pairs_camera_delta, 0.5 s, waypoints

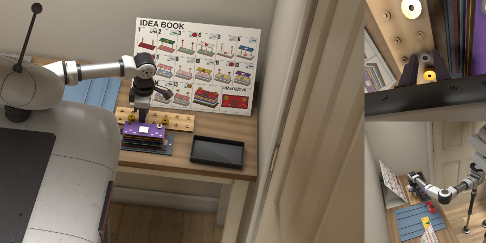R -133 -12 2035, -7 72 69, -8 69 -72, 27. Base. Camera 1434, 7 -72 -69

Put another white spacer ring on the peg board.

position x=+3 y=-16 z=-18 rotation rx=+0.0 ry=+0.1 rz=+0.0 grip=+1 | base forward=+0 left=+0 turn_left=+0.0
